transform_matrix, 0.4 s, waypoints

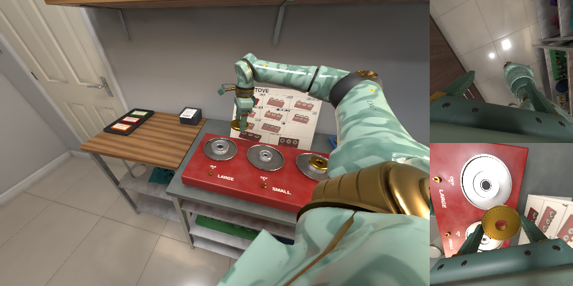R 459 -478 194, 0 0 -100, 80 -60 0, 78. L 357 354 283, 0 0 -100, 0 -100 0, 110. Base. Head -41 40. Camera 132 -56 521, 58 -50 -64, -65 -76 0
right matrix: 0.602 0.798 0.003 0.459 0.798 -0.602 0.004 -0.478 0.005 0.000 -1.000 0.194; gripper: 0.078
left matrix: 1.000 0.001 0.000 0.357 0.001 -1.000 0.000 0.354 0.000 0.000 -1.000 0.283; gripper: 0.110
base: 0.000 0.000 0.000
head: -0.709 0.697

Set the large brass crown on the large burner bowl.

right matrix: 0.602 0.798 0.003 0.457 0.798 -0.602 0.006 -0.437 0.007 -0.001 -1.000 0.148; gripper: 0.068
